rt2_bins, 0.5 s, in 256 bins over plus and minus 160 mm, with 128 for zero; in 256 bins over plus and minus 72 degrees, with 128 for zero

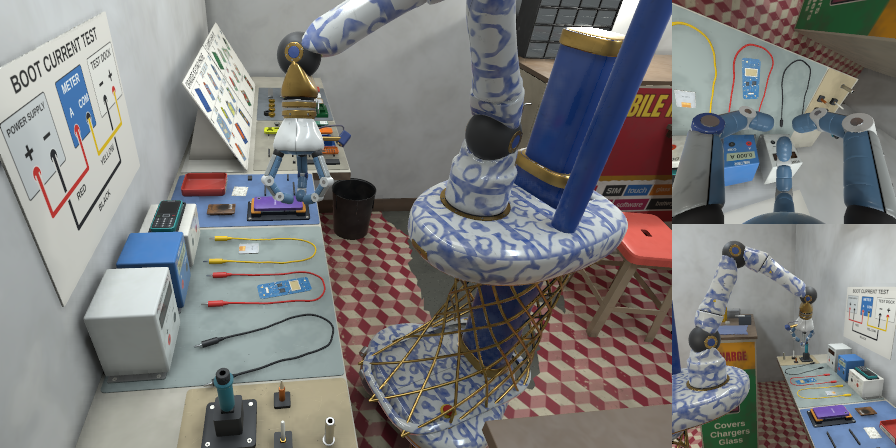R 501 13 207, 13 35 -93, 44 82 38, 23, tips 0 -21 132, 16 9 132, -16 9 132. Base. Camera 742 639 622, -37 -74 -56, -91 42 5

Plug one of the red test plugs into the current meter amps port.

0 160 129 105 149 133 61 208 128 128 128 128 128 128 128 128 128 128 128 128
